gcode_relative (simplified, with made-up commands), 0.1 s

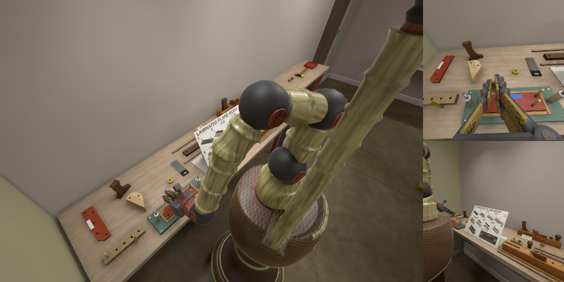R 440 216 128, 79 -16 -59, -22 -98 -2, 6. Base. Camera 50 516 914, 36 -63 -69, -86 -51 2

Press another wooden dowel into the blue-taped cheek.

G91 G1 X-0.3 Y-0.4 Z-10.6 A0.0 B0.0 C0.0 S0.4
